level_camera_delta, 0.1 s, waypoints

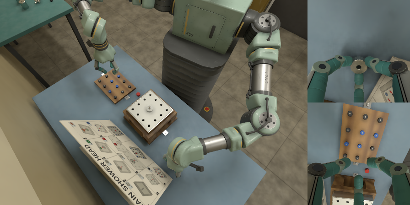R -219 647 537, 0 100 0, 91 0 40, 35, tips 0 -26 147, 22 13 147, -22 12 147. L 87 799 124, 0 100 0, 10 0 -99, 25, tips 0 21 146, 18 -10 146, -18 -10 146. Base. Camera 818, -1 88 48, 100 1 0

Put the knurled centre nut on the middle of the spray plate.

R500500500500500500501t500500499i500501500m499501500 L500487505500501500486t500486493i483510490m519511489 B500500501
